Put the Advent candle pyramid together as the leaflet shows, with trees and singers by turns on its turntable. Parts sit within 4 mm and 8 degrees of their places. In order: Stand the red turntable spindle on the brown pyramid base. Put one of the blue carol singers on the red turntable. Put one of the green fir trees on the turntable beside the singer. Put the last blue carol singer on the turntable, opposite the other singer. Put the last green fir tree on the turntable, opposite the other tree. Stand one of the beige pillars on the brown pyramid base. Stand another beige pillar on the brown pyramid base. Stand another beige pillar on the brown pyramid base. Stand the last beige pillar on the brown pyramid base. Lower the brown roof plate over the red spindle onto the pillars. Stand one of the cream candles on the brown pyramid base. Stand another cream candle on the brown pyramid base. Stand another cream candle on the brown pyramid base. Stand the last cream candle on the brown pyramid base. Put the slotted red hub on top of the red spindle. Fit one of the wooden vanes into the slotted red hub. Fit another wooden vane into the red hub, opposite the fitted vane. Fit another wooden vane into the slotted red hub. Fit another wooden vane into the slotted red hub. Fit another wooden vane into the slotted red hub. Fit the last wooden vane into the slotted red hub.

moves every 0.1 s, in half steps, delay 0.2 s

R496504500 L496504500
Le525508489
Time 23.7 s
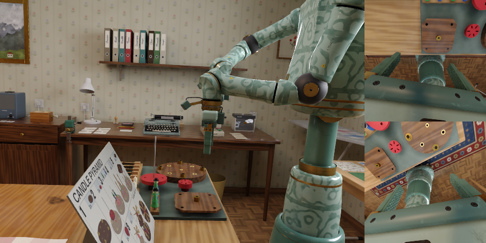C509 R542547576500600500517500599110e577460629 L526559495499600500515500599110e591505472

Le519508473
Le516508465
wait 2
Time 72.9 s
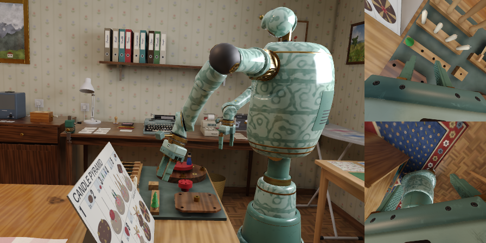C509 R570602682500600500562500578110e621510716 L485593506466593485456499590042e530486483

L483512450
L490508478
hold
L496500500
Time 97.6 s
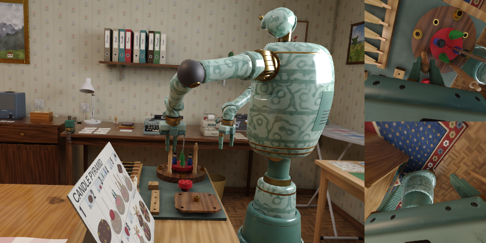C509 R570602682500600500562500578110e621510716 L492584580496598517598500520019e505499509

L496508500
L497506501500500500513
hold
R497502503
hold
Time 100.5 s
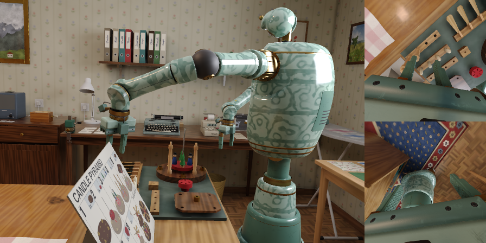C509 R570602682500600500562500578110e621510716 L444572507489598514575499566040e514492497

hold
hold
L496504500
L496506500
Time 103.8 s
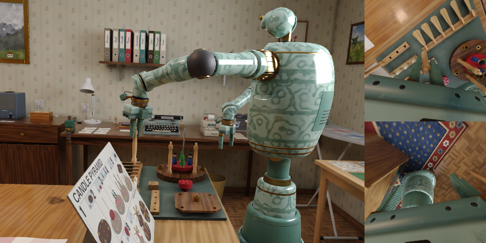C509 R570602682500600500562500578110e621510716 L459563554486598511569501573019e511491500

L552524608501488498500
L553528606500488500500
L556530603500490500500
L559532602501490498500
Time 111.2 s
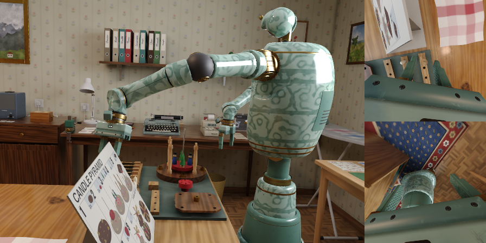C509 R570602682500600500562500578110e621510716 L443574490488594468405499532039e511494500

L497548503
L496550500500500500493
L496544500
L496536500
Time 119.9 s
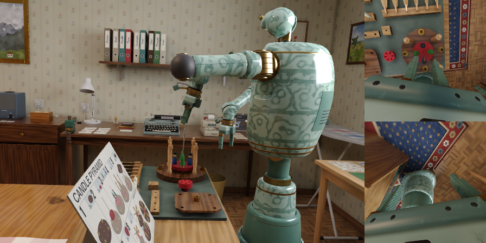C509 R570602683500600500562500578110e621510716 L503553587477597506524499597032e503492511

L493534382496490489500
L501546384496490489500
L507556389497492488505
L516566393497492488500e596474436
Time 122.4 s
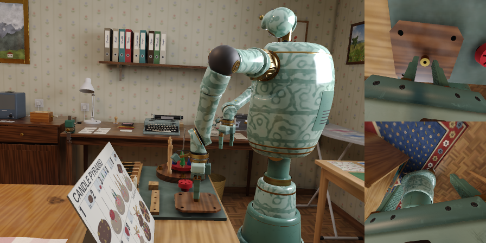C509 R570602683500600500562500578110e621510716 L519609511500600501506499600032e527489486

L497504501500500500468
hold
hold
hold
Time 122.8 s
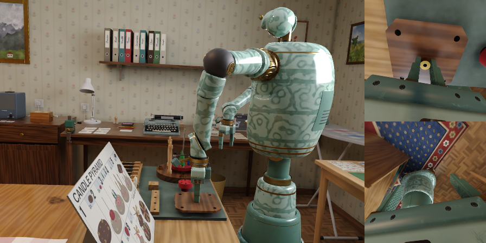C509 R570602682500600500562500578110e621510716 L520611511500600501506499600021e525490486

L496496500
L496484500
L495474502
L494470504
L492460512
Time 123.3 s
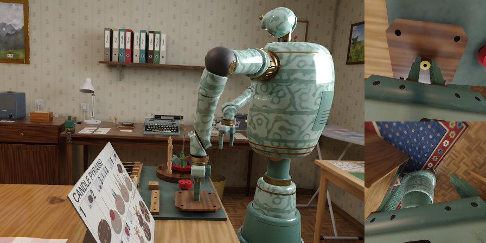C509 R570602682500600500562500578110e621510716 L520609511500600501506499600021e527489486

L486442525
L479426541
L473420558
L466418573
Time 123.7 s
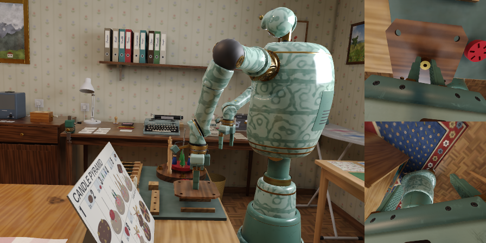C509 R570602682500600500562500578110e621510716 L517596516500600501506499600021e533482482

L463422580
L463428584
L463430589
L463430591
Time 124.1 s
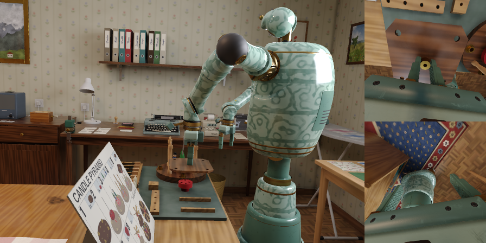C509 R570602682500600500562500578110e621510716 L511578532500600501506499600021e532480482

L464432591
L466436592
L472442589
L478450580
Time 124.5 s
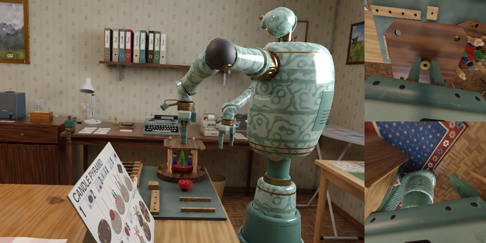C509 R570602682500600500562500578110e621510716 L505563550500600501506499600021e523485488

L486466560
L491482538
L495494520
hold
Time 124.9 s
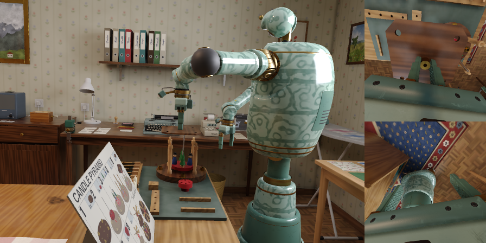C509 R570602683500600500562500578110e621510716 L502554563501600501506499600021e515490496

hold
L500498520
L501494540
L504486563
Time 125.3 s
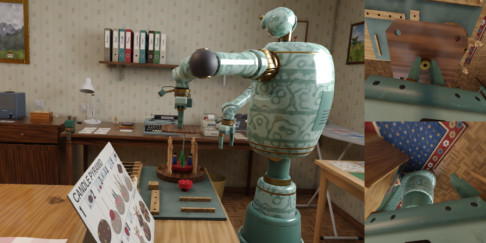C509 R570602682500600500562500578110e621510716 L502554565500600501506499600021e514491497

L505480579e463508551
L509484586
L510492584500500500500
L509510570
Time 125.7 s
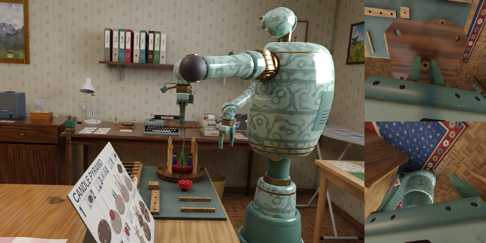C509 R570602683500600500562500578110e621510716 L504550580500600500506500600021e504495510

L506524554
L504532535
L500530520
L498520508
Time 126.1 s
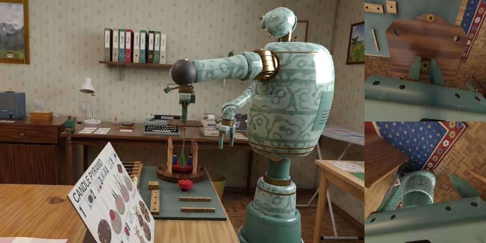C509 R570602683500600500562500578110e621510716 L506554592501600500506500600021e499500522

hold
hold
hold
L498504504
L498506504498500499500
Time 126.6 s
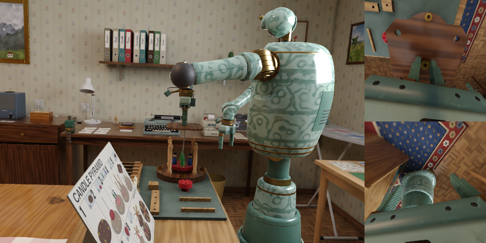C509 R570602682500600500562500578110e621510716 L506556593501600501506499600021e499501523

L498510504
L497512503
L497514501
L497514501
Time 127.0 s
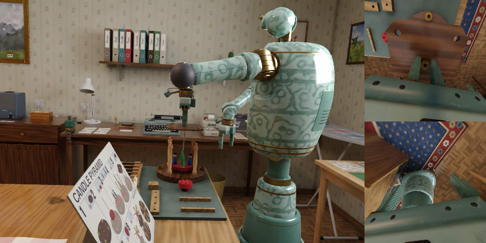C509 R570602683500600500562500578110e621510716 L506557593501600500506500600021e499501523

L497512501
L497512503
L497512503
L497514503
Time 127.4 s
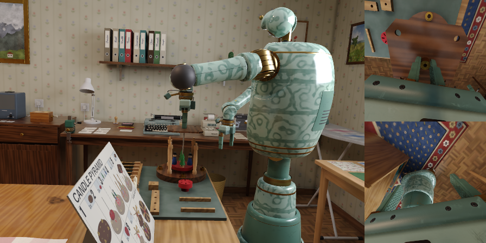C509 R570602683500600500562500578110e621510716 L506559593501600500506500600021e499502523

L496514505
L494514504
L495512502
L495512502
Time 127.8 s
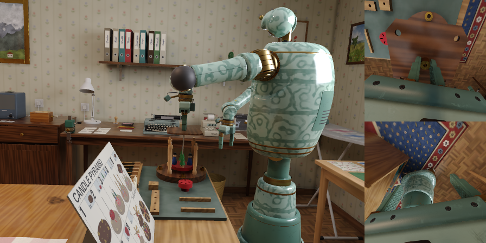C509 R570602683500600500562500578110e621510716 L506562593501600500506500600021e499504524

L494512504
L496514505
L497514503
L497514503
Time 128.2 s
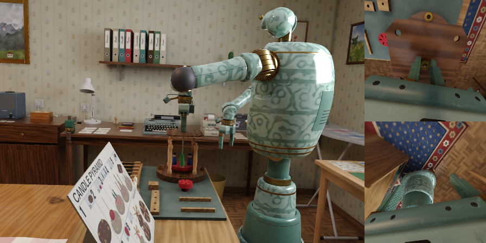C509 R570602682500600500562500578110e621510716 L505564593501600500506500600021e500505524

L495514502
L495512502
L495512502
L497514503
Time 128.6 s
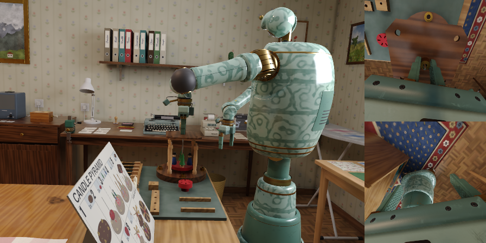C509 R570602682500600500562500578110e621510716 L505567593501600500506500600021e500506524

L497514503
L497514503
L497512503
L497512503
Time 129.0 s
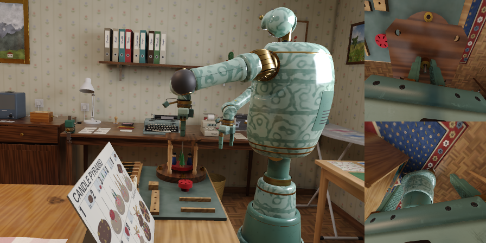C509 R570602683500600500562500578110e621510716 L505569594501600500506500600021e500507524

L497514503
L497514501
L497514501
L497514501
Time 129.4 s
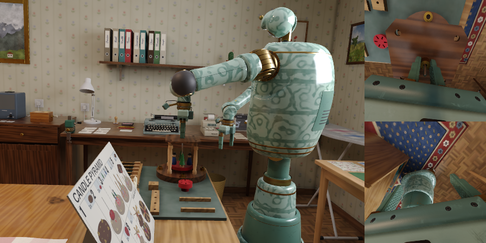C509 R570602683500600500562500578110e621510716 L505572594501600500506500600021e500508524

L497514503
L497512503
L497512503
L497514501
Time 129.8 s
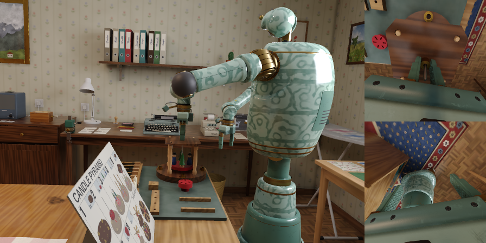C509 R570602683500600500562500578110e621510716 L505574594501600500506500600021e501509525

L497512501
hold
hold
L496506500
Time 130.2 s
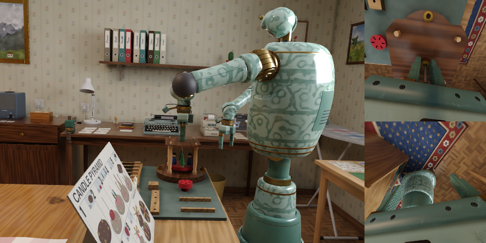C509 R570602683500600500562500578110e621510716 L505575594501600500506500600021e501510525

L496504500500500500513
hold
L497502503
hold
L497500503
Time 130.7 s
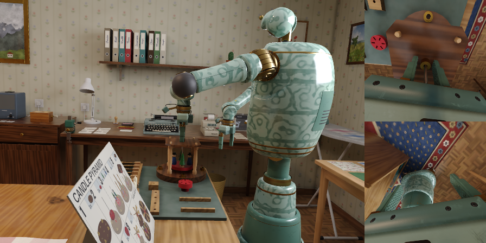C509 R570602682500600500562500578110e621510716 L505575594501600500506500600034e501510524

L493484501
L488466497
L467452485499504502500
L445450470498512504500
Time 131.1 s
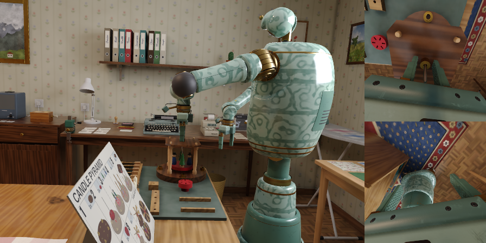C509 R570602683500600500562500578110e621510716 L504572594501600500506500600034e500508524

L430462450499526506500
L424480430502542510500
R497504501 L426500413505556513500
L430516399506566516500
